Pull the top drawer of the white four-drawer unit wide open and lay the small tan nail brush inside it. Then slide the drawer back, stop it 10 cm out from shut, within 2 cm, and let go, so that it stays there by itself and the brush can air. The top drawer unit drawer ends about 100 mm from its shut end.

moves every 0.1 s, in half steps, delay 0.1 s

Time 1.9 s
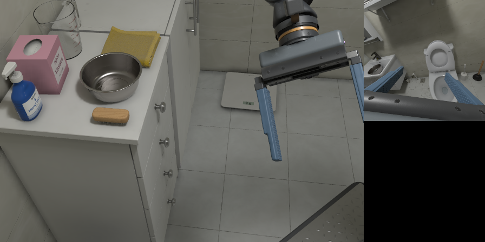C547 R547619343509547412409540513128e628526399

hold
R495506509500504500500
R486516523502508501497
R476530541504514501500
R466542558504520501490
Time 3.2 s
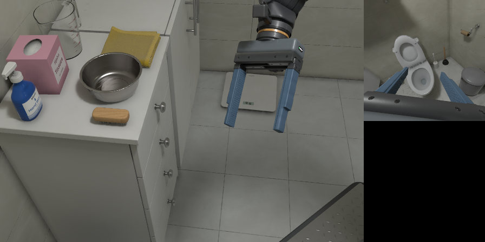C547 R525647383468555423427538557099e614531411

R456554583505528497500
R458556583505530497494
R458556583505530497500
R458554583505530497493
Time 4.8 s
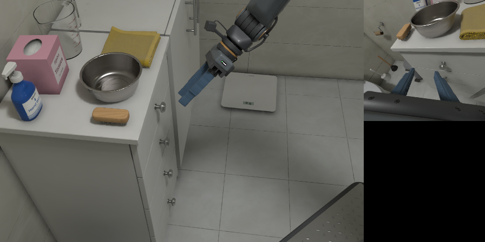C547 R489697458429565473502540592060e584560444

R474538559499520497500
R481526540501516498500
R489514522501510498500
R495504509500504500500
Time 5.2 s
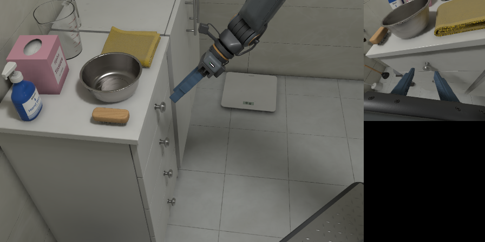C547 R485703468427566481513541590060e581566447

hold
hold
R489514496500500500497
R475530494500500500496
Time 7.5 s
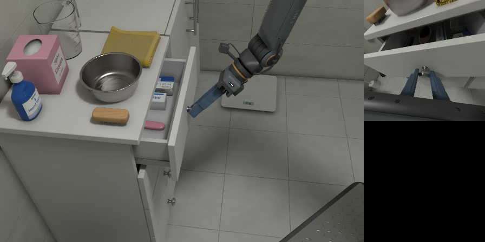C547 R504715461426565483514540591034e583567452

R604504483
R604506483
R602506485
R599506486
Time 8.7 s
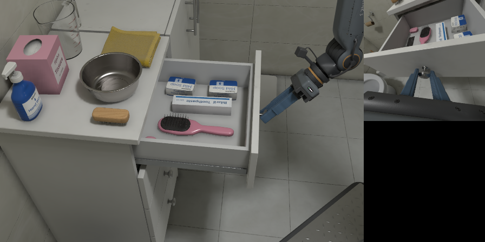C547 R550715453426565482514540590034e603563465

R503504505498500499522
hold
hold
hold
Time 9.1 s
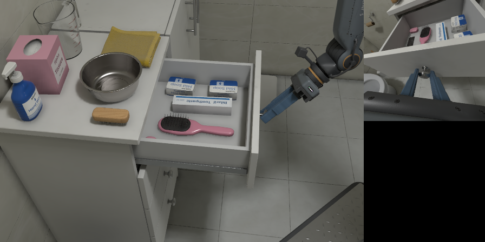C547 R551715453426565482514541590053e603563466

R503498499
R512484502
R523464506501500498500
R528438505502498494500
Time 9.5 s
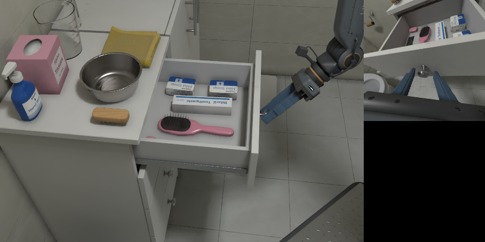C547 R553713454427566482514541590056e607559464

R521418500502494492500
R504406493504494487500
R483406488506494483500
R454418479507492484500
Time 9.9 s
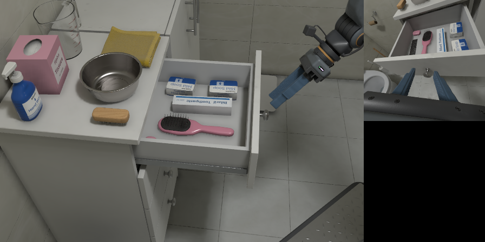C547 R555695453433572481514537592056e618539441

R430434477509492486500
R411450475508494488500
R404462477508496490500
R400472478508496490500
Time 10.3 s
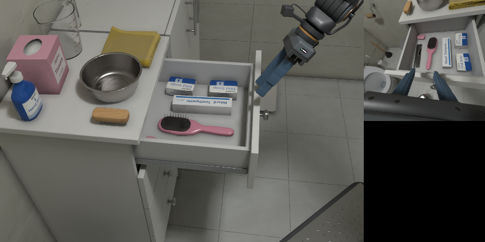C547 R539681448442580483513529595056e617532424

R398476477507496492500
R398478477508496494500
R399480475508498496500
R397482475507498498500
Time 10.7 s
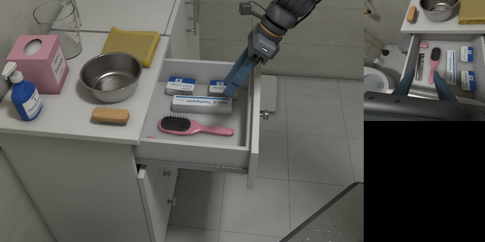C547 R516676443448585487512522597056e609534418

R396482477509498499500
R396482477508500501500
R397482475508500502500
R395484474508498502500
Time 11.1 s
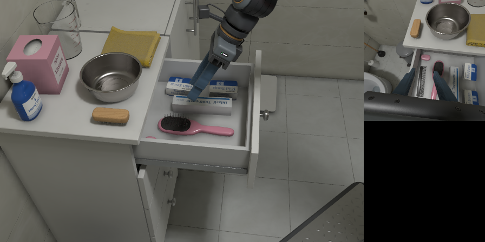C547 R493673438450586492511516598056e598538415

R395484474508498501500
R394484476508500501500
R397482475508500502500
R402484477508500502500
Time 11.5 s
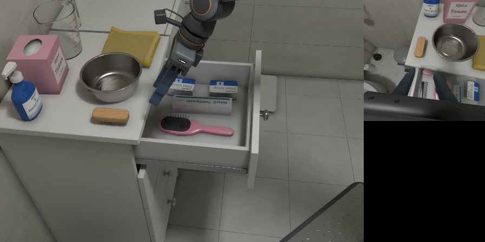C547 R470669432450586497510509599056e586545412

R414488478508500502500
R436490483507500504500
R457492490
R478494495501502503500
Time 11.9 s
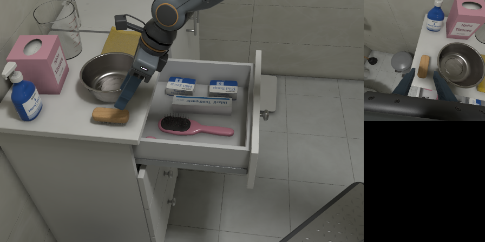C547 R453667428449586501509504599056e578551410

hold
hold
hold
R491512501500498500497
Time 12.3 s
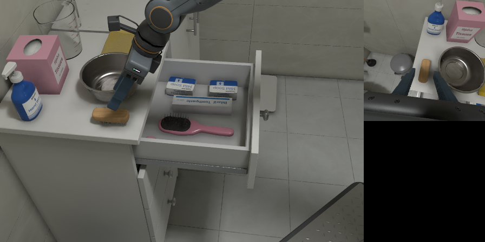C547 R451666428448586502510504599056e578552409

R482524503500498500495
R474538502500498500500
R470540503
R472544501
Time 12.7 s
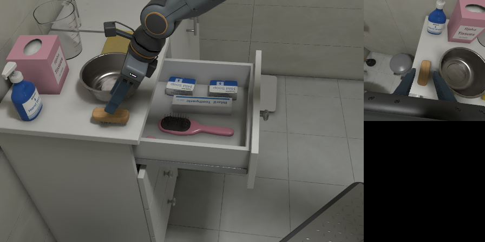C547 R447672428448586501509504600051e572558410

R477536501
R481530500
R487522500500500500460
R492510499500500500460
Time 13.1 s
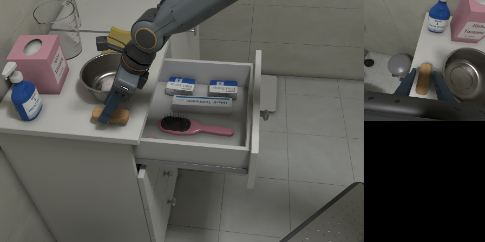C547 R442680428449586501509504600041e567564411

R496506501500500500490
R500506500500500500490
R500506500500500500490
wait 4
R504488499
R513468498
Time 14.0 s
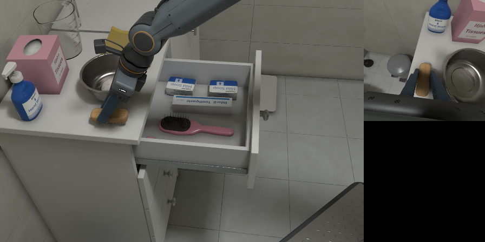C547 R441681428448586501509504600035e567563411

R533448502499498502500
R550446508499498504500
R570464517496496507500
R580490524496496507500
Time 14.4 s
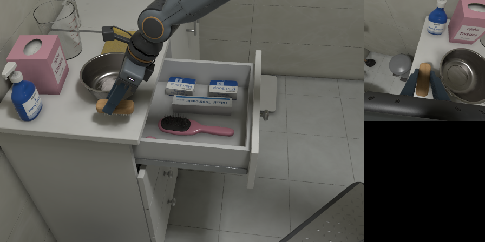C547 R450670429446584500507505600035e577552412

R581506530496498505500
R577518529499500504500
R574524530
R572530530500502500500
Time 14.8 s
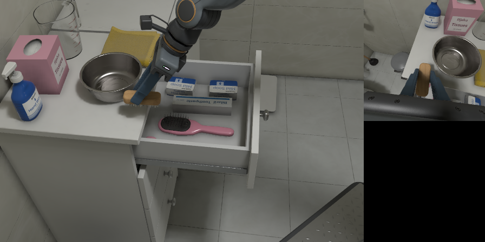C547 R467673436442582498506507600035e587545415

R572536532501502498500
R570540531503502499500
R567542532503504497500
R565548534
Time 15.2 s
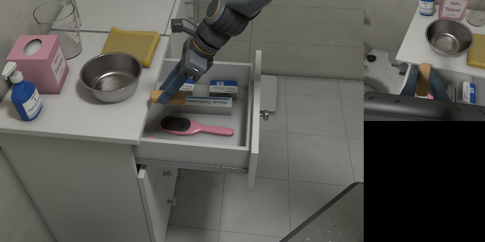C547 R483680442442582500508506599035e591544418

R564552536502504494500
R564554536504504495500
R564556536504504495500
R564558538504504495500
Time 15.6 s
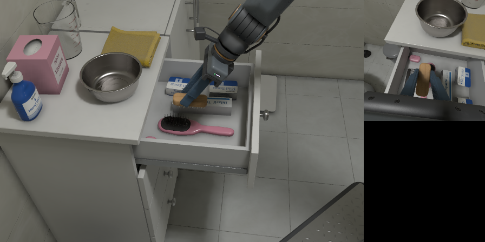C547 R497692450445584503511504599035e590545424

R558554534504504493500
R549546531504504495500
R539536523503504497500
R526524517503504497500
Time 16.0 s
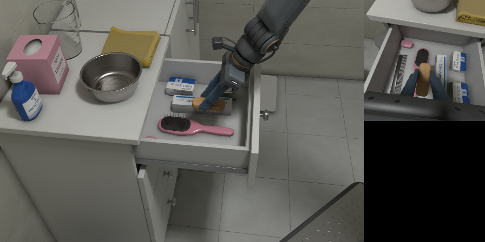C547 R509703458448585506514501599035e588549430

R512510508
R504504501
hold
hold
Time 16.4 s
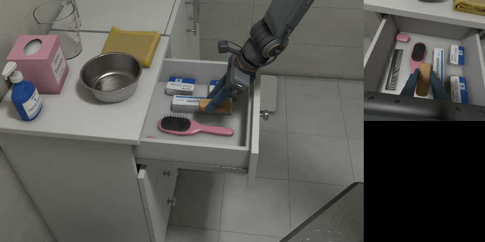C547 R511705459449586508516500599035e588549430

R500516500
R500534500
R500544500
R500544500
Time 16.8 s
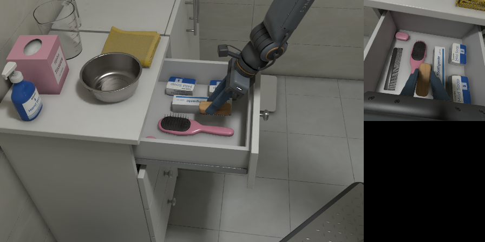C547 R511710459450586508516500599035e584553432

R499538502
R500528500499500502510
R500516500500500500505
hold
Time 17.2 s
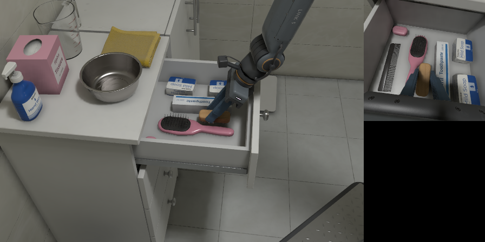C547 R512718459449586508516500599035e580558435

hold
hold
hold
hold
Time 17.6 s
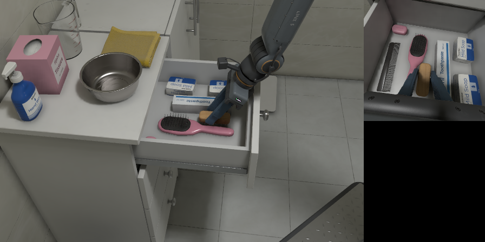C547 R511718459449586508516500599040e580558435

hold
R500480500
R502458501
R508434501499500502500
R517422499497500503504
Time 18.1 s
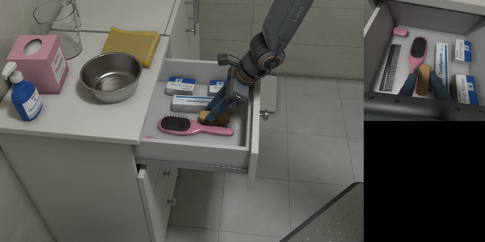C547 R512710459449586508516500599040e585552432

R540418498496500507500
R563426501493500508511
R577436502490500511500
R584446500487500513510
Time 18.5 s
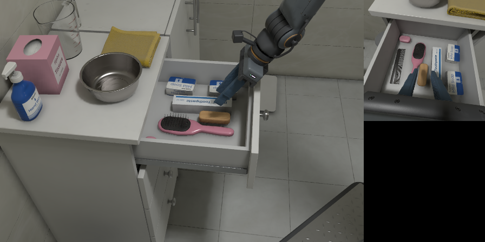C547 R522695459444583505516505599051e603540429

R591456498486500512500
R595468497484500511500
R594496497479500512500
R588524493475502513500
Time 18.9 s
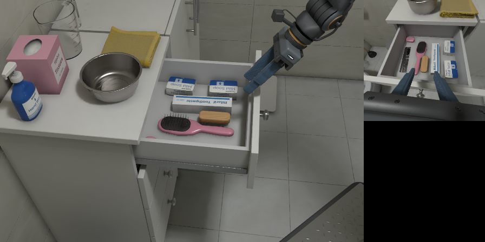C547 R543686459436577496515518597058e618535432

R564558489475502513500
R536582486477502512500
R511588487482504509500
R498578487487504506500
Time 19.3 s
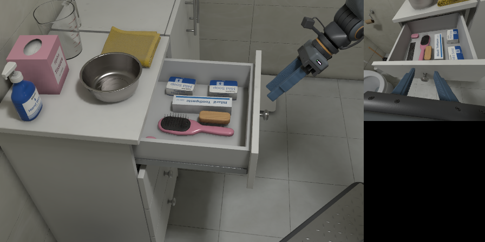C547 R555700456429568484514536592058e613549456

R487562489492502504500
R482546490
R482534492
R485526495502500501460
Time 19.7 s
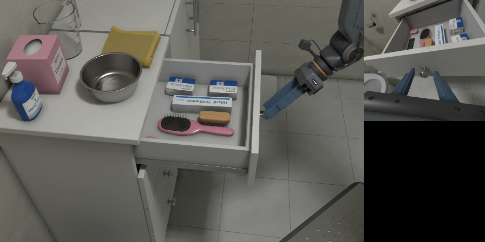C547 R552713454427566481514541590058e604561464

R492516498500500500460
R496506499500500500460
hold
R500500500500500500460
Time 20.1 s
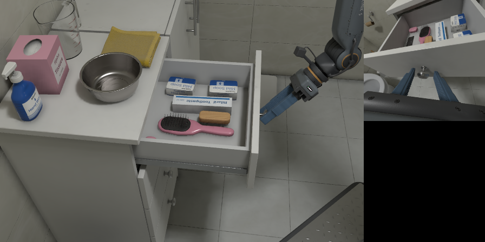C547 R550715453427565481514541590038e602563465

R501504504501500498466
hold
hold
hold
R485504508
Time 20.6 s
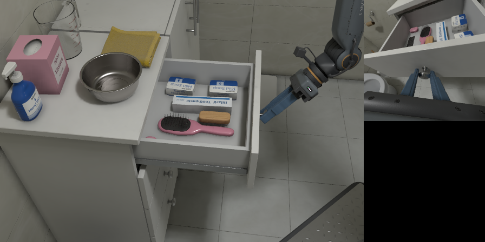C547 R550715453427565481513541590034e602563465

R465504512
R441504514
R427504516
R414504518
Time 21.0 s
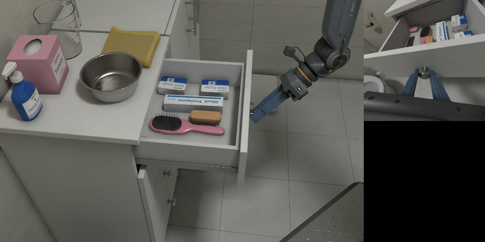C547 R539715455427566481514541590034e596563461

R407504520
R403504519
R405504520
R408502518
